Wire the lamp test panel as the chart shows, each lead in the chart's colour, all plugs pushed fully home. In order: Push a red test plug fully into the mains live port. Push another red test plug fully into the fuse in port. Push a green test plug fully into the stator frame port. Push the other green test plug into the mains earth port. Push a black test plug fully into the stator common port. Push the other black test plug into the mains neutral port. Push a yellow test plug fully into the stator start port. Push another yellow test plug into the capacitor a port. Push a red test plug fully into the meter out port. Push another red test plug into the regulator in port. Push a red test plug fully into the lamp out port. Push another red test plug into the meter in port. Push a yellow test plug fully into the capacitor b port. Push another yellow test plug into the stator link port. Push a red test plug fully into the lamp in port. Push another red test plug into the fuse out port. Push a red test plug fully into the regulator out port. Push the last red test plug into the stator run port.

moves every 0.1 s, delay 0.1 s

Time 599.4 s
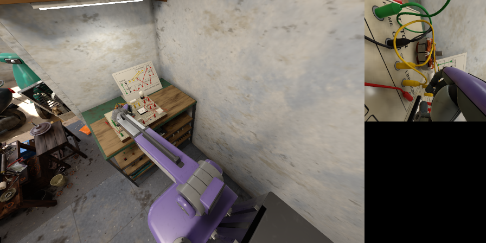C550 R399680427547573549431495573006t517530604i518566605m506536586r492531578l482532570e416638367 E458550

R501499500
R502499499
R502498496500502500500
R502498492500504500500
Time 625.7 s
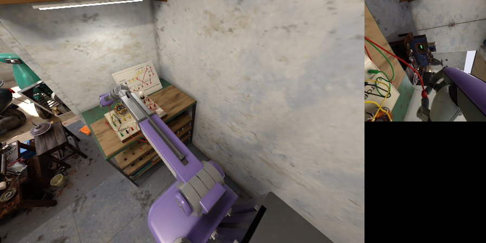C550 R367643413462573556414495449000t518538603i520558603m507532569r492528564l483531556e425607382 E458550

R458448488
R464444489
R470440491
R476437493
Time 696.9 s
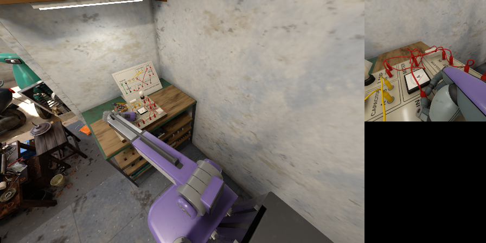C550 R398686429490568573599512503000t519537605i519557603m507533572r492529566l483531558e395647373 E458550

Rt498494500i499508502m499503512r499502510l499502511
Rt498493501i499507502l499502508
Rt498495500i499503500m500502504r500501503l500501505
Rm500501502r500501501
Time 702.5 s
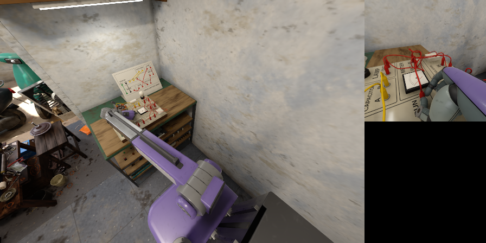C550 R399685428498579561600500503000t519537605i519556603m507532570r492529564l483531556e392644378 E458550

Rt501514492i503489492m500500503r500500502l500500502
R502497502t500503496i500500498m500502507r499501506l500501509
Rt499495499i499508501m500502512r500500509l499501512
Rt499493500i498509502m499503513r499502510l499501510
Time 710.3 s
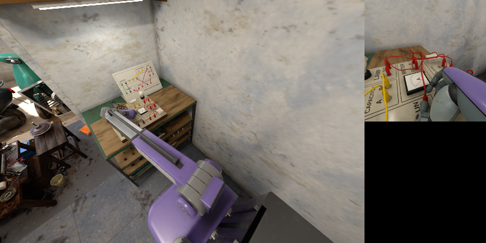C550 R399684428498579562600500503005t517530604i518566605m507535581r492530576l482532569e392643378 E458550

R501498497i500501500m499501503r500501501
R501496495l501500501
R502491489m500501502
R502486483m500500502
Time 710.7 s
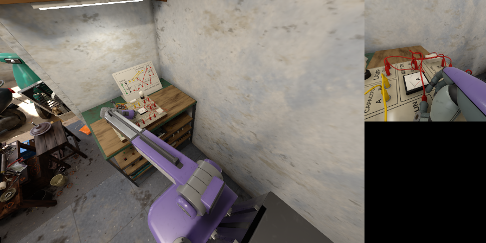C550 R399684427498579562600500503007t518529604i518566605m506536585r491531578l481533571e392643377 E458550

R500484474
R498486471
R498491479
hold
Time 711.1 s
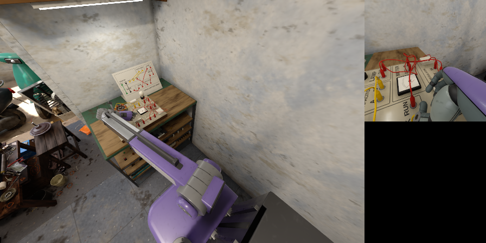C550 R399679418498579562600500503007t518529604i518566605m506536587r491531578l482532571e392638369 E458550

hold
hold
hold
R502491500t500498500i500501500
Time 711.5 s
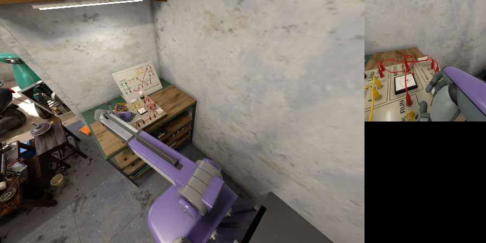C550 R398678416498579562600500503007t518529604i518566605m506536587r491531578l482532571e392637367 E458550

R503483500500498500500t499495501i499505500
R506473498500492500500t499492502i499508500
R510468497500484500500t499493501i499507500
R514466496500477500500
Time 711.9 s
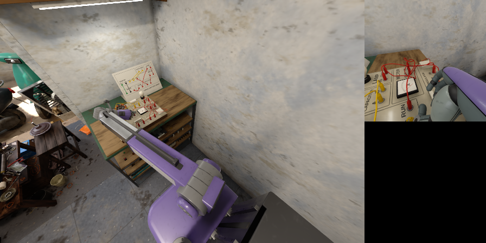C550 R399671416494579561600500510016t517523605i517573605m506536587r491531578l482532571e394633366 E458550

R517467496500473501500
R518469495500471501500
R519471495500471501500
R520473495500471500500
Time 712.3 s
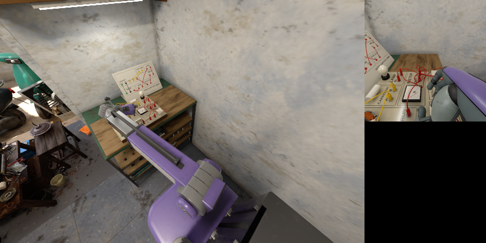C550 R404658414472579554589501546020t517520605i517575605m506536587r491531578l482532571e412621357 E458550

R520473495500472500500
R519473495500474500500
R517473495500478501500
R514478496501484501500
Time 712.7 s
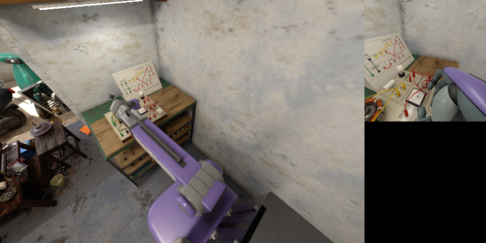C550 R410649412456580541569501573020t517520605i517575605m506536587r491531578l482532571e434612352 E458550

R510484498501490501500
R506490499500495500500
hold
hold
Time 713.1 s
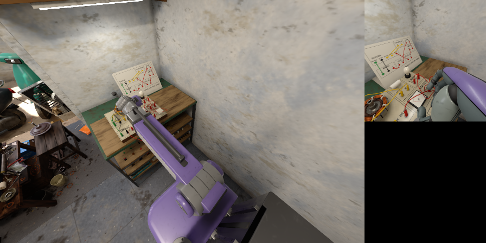C550 R414642410449579533556501583020t517520605i517575605m506536587r491531578l482532571e444607351 E458550

hold
hold
hold
R500500500
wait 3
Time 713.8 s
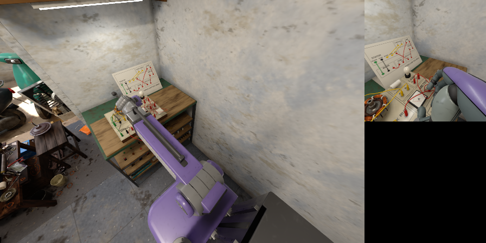C550 R413642410449579533556501583020t517520605i517575605m506536587r491531578l482532571e443607351 E458550

hold
hold
hold
hold
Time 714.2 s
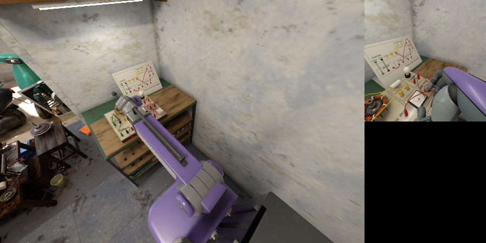C550 R413642410449579533556501583020t517520605i517575605m506536587r491531578l482532571e443607351 E458550

hold
hold
hold
hold
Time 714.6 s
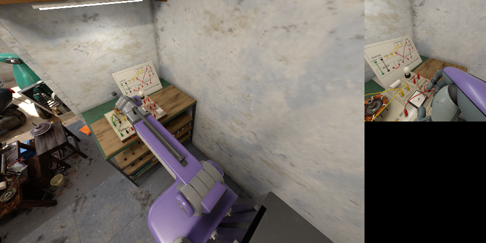C550 R413642410449579533556501583020t517520605i517575605m506536587r491531578l482532571e443607351 E458550

done
